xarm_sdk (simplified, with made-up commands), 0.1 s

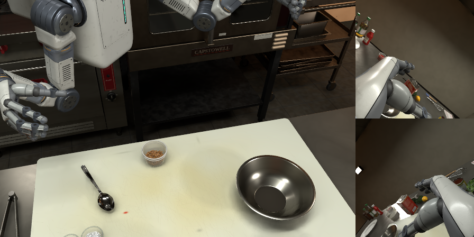R 228 -383 317, 90 42 -15, 44 -88 17, 96, tips 15 -12 123, 21 106 124, 4 106 125, -13 107 122, -28 104 102. L 530 82 442, -10 -99 -13, -99 12 -11, 96, tips 15 12 123, 21 -106 124, 4 -106 125, -13 -107 122, -28 -104 102. Camera 718 -714 785, -35 64 -69, 87 50 1
right.set_servo_cartesian([228.5, -383.1, 317.4, 130.2, -76.9, 75.7])
right.set_gripper_position(850)
right.move_thumb(14.9, -12.0, 123.1)
right.move_index(21.1, 105.6, 124.3)
right.move_middle(3.9, 106.3, 125.3)
right.move_ring(-12.6, 106.7, 121.6)
right.move_little(-28.2, 104.3, 102.2)
left.set_servo_cartesian([529.8, 82.0, 442.2, -138.7, -80.0, -137.7])
left.set_gripper_position(850)
left.move_thumb(15.0, 12.0, 123.1)
left.move_index(21.1, -105.6, 124.2)
left.move_middle(4.0, -106.2, 125.3)
left.move_ring(-12.6, -106.9, 121.5)
left.move_little(-28.1, -104.4, 102.2)

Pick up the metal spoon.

right.set_servo_cartesian([228.5, -383.1, 307.4, 130.1, -76.9, 75.8])
left.set_servo_cartesian([529.8, 82.0, 432.2, -138.7, -80.0, -137.7])
